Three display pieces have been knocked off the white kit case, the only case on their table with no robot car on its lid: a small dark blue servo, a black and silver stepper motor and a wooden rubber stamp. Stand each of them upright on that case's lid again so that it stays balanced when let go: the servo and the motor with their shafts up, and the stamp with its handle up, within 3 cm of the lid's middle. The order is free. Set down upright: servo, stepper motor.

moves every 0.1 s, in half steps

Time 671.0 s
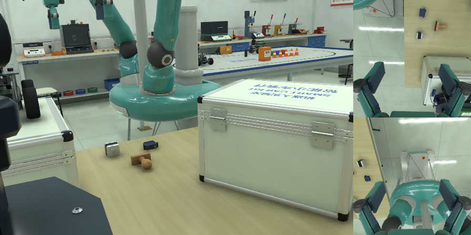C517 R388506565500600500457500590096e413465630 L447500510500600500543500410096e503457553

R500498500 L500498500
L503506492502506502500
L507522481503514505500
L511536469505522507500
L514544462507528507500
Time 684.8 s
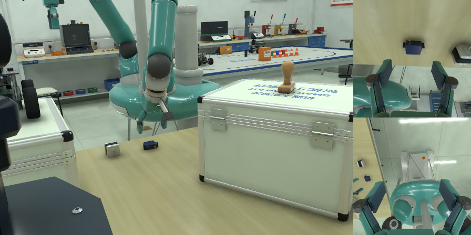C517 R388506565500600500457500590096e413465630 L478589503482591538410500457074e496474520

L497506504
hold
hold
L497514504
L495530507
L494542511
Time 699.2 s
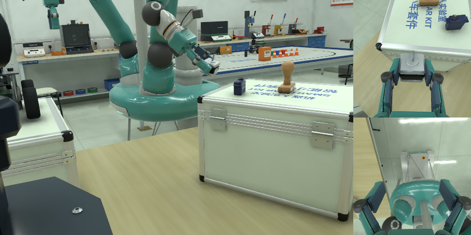C517 R388506565500600500457500590096e413465630 L528536485570564469452510413042e499454559

L586474482478482472500
L591482479478482472500
L595490479480482472500
L590504482482484477500
L579516487485488481500
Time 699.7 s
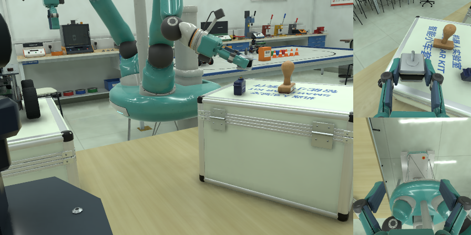C517 R388506565500600500457500590096e413465630 L552534480587540472468503405042e498458548

L556528491490492486500
L533536495493496491500
L514534498497498495500
L504524501
hold
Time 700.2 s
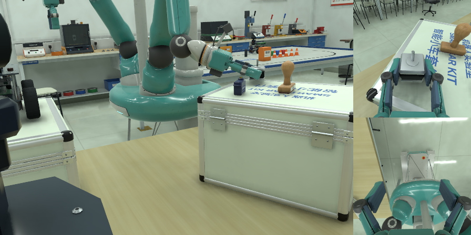C517 R388506565500600500457500590096e413465630 L558542479590534473471500404042e501463536

hold
L500498500
hold
hold
L500502500
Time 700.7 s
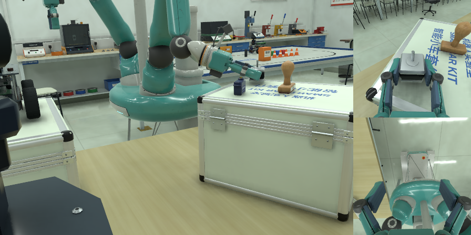C517 R388506565500600500457500590096e413465630 L558543479590534473471500404042e501464536

L500506502
L502504502
L502502500500500500523
hold
hold
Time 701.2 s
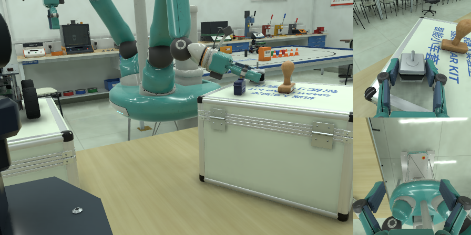C517 R388506565500600500457500590096e413465630 L558544479590534473471500404056e501464535

hold
hold
hold
L498496502
L491488505
L481478507
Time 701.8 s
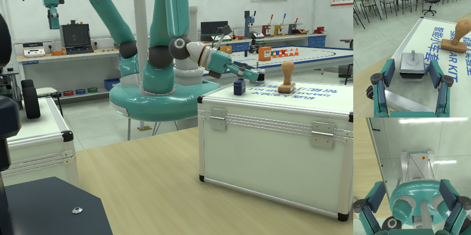C517 R388506565500600500457500590096e413465630 L557543480590534473471500404065e501464536

L472468510
L466460511
L462444510
L462434512
L468434511
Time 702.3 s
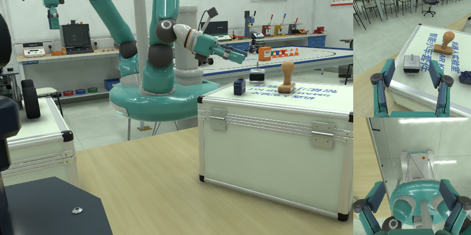C517 R388506565500600500457500590096e413465630 L547529482590534473471500404065e498458547

L476438508
L485446504
L489458502
L495476503
hold
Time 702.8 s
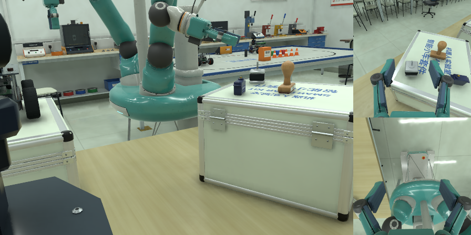C517 R388506565500600500457500590096e413466630 L543519484590534473471500404065e498455556

hold
hold
L500498500
hold
hold
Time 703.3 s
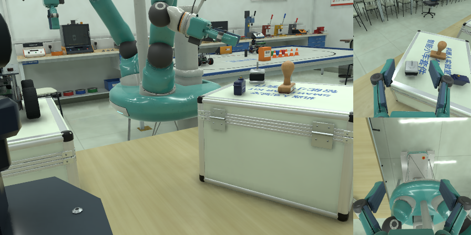C517 R388506565500600500457500590096e413465630 L543519484590534473471501404065e498455556

hold
hold
hold
hold
hold
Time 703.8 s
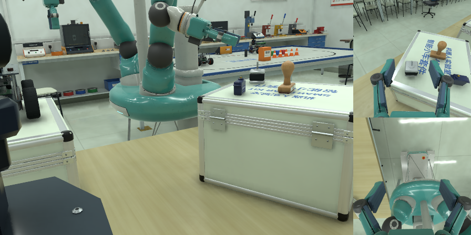C517 R388506565500600500457500590096e413465630 L543519484590534473471500404065e498455556

done
